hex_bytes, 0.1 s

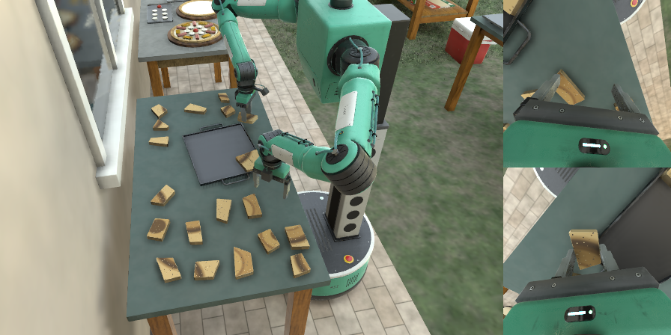R -30 970 1404, 0 100 0, -35 0 -94, 48. L 59 970 954, 0 100 1, 87 1 -50, 102. Base. Camera 1039, -1 67 74, 100 1 0

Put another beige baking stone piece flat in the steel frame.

83894F8037FF804640A707749468047FC7FE9CD119800800800
